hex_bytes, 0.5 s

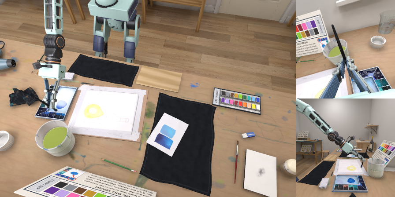R -459 776 481, -12 61 -78, -99 1 16, 8. Base. Camera 936, -1 84 55, 100 2 0

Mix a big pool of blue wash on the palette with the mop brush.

588834956800800800FF9800800800
